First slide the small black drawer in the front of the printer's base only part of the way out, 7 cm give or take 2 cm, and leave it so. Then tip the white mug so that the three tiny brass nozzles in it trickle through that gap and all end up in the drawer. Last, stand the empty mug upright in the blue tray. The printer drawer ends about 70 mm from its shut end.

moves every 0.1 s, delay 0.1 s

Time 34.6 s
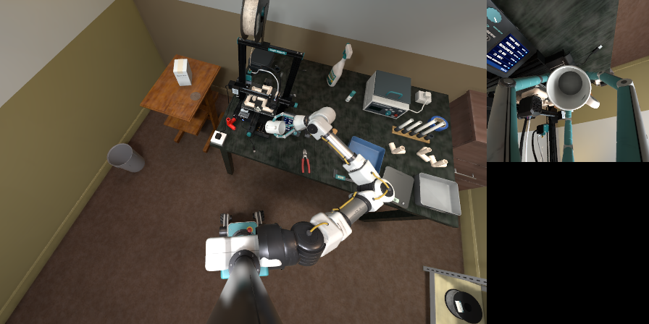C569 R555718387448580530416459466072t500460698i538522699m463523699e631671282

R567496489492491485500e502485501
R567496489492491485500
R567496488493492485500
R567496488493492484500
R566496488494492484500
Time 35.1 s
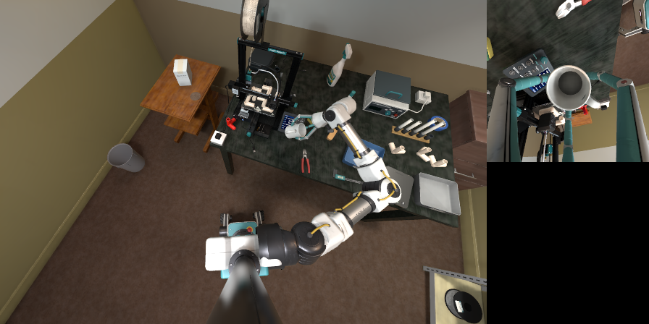C569 R581718382462591516413471460072t500460698i538522699m463523699e631667282

R566495488494492484500
R566495487495492485500
R566494486495492485500
R566494485496492485500i452472482m549473482
R566494485496492485500e502492499
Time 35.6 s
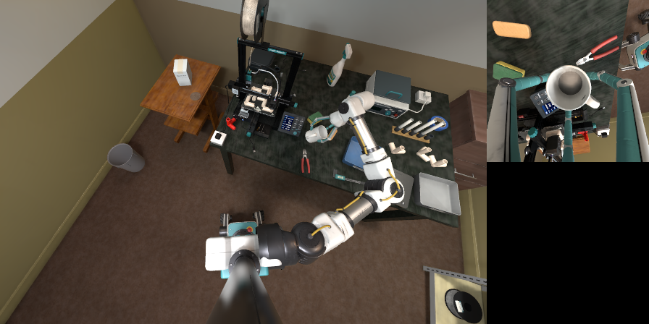C569 R610717377481598506414486451072t500460698i537522699m463523699e631664282

R566495485496492485500
R566495486497492485500
R566497485497492485500
R566498485498492486500
R567501484498492487500
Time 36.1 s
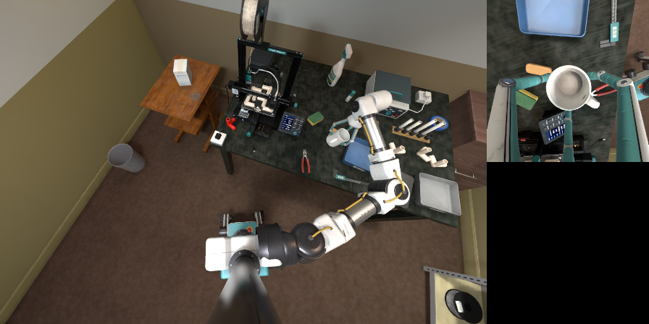C569 R639717371501600500419501442072t500460698i537523699m463523699e633661280

R567502485499492487500
R567505485499492488500
R566506485499492488500
R566507484499492489500
R565508484500493489500
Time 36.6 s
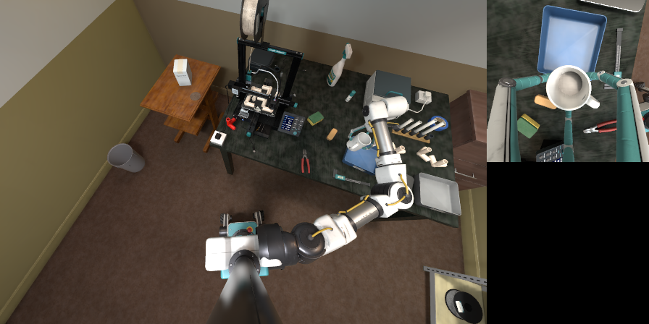C569 R668719365518598499427513433072t500460698i537523699m463523699e634661276

R560510485500493490500e502500495
R551513487500494491500
R535515491500496493500
R518516495
R505512498
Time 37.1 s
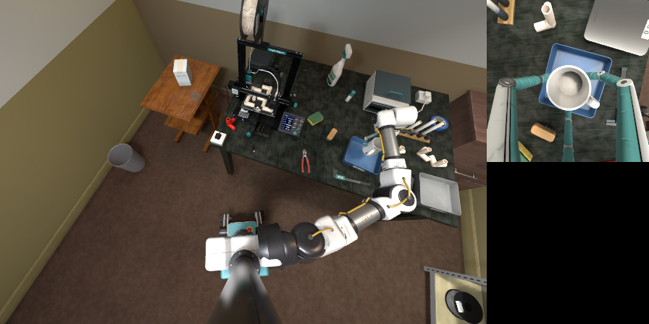C569 R691726360530595500435521427072t500460698i537523699m463523699e635661273

hold
Rt500533493i452472481m549473481
R498498498
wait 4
R498497499
hold
hold
R498501498
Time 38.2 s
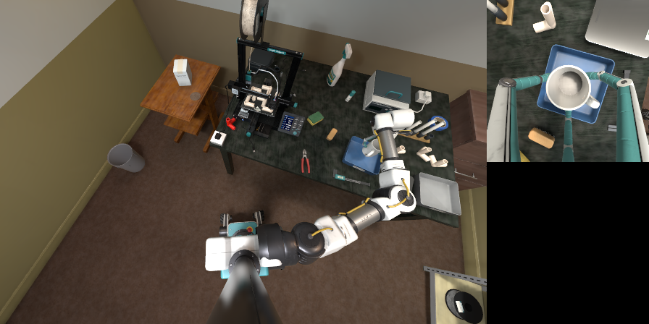C569 R691728360531595500435521427072t500460699i537522699m463523699e635662273

R498506498
R498514498501500500500
R498519498
R499524498
R499525498
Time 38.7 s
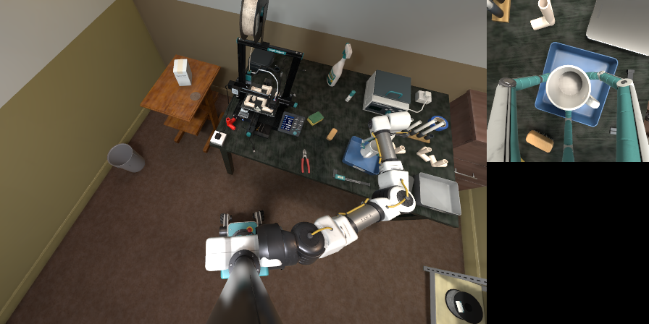C569 R691733360531595501435522427072t500460699i537522699m463523699e636663272

R498523499
R498518499
R498513499
R499508498
R499504498
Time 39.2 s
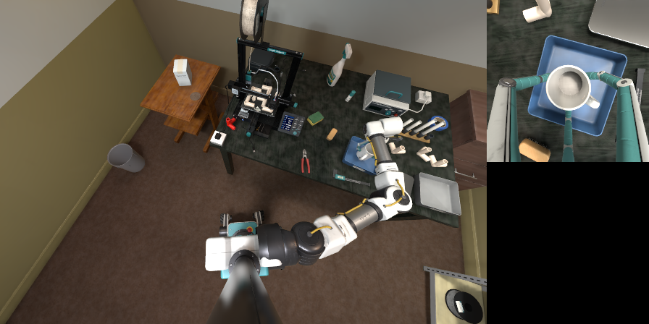C569 R691742360531595501435522427072t500460699i537522699m463523699e635665272

hold
hold
R499500499t500526495i462479488m537480488
Rt500509499i487493498m513493498
Rt500499500i500501500m499500500
Rt500499500i501501500m499500500
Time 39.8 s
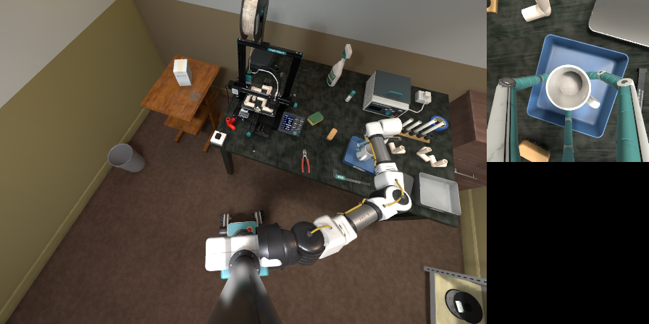C569 R691743360531595501435522427074t500459699i539523699m463523699e635666273

Rt500498500i501501500m499501500
Rt500498500i501501500m499501500
Rt500494500i504502500m495502500
Rt500492500i506503500m493503500
Ri505502500
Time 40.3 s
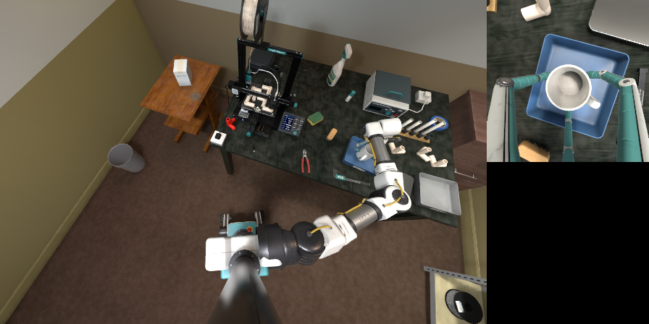C569 R691743360531595501435522427084t500453699i542525699m459525699e635666273

Ri502501500m497501500
R498497498t500497500i501501500
R498492498t500494500i504502500m496502500
R497486498t500495501
R497477499
R496470499i501501500
